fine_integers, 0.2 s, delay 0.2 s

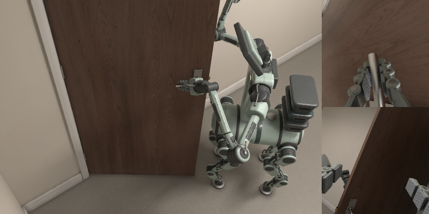R 317 -257 1298, 28 91 29, 92 -34 18, 116. L 492 169 1007, 61 -54 -57, 17 -62 77, 15. Camera 410 1549 2390, 9 -66 -75, -99 -14 1
31657,-25676,129810,-11153,-9973,-17307,11600,49243,16900,100711,21964,5480,6645,1453

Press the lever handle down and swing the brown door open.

31777,-25715,129787,-11155,-9969,-17307,11600,50005,27377,101105,21749,3239,6968,0
